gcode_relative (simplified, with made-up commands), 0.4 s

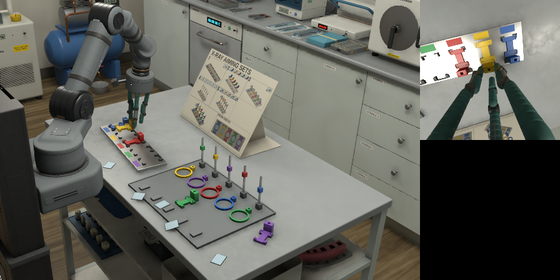R 482 325 66, -7 13 -99, -38 91 15, 30. Base. Camera -405 -1285 951, 54 70 -47, 80 -60 2

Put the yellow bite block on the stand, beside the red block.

G91 G1 X-0.8 Y1.7 Z-7.2 A0.3 B0.0 C0.0 S21.0
